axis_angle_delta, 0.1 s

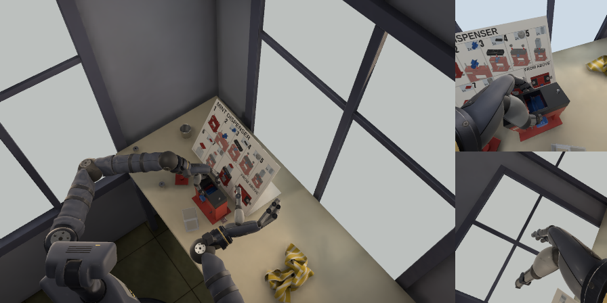R 545 -203 553, 89 39 23, 40 -92 0, 96, tips 15 -12 123, 21 106 124, 4 106 125, -13 107 122, -28 104 102. L 614 79 150, -11 -48 -87, -98 20 1, 53, tips 16 -13 124, 24 -81 125, 6 -81 125, -10 -43 56, -22 -42 51. Base. Camera 68 -523 1686, 40 36 -84, 67 -74 0

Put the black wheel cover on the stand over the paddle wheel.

right position: 0.0 0.0 0.0
left position: -0.1 0.0 1.2; rotation: -0.94 -0.10 0.34 0.4; gripper: 3.8; thumb: 0.3 -3.0 -0.6; index: -0.2 1.3 -0.2; middle: -0.1 1.6 -0.5; ring: 0.0 0.1 0.0; little: 0.0 0.0 0.0
base: 0.0 0.0 0.0
